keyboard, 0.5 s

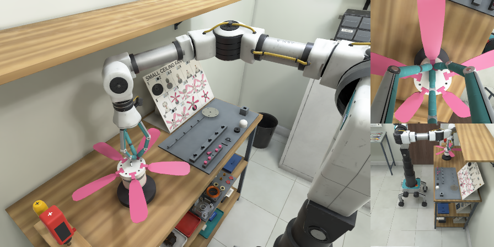R -174 580 569, 4 100 1, 64 -2 -77, 4, tips 0 -7 199, 8 6 200, -8 5 199. Base. Camera 1544, 0 61 79, 100 0 0

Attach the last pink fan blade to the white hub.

> f1 z3 middle -1 0 1
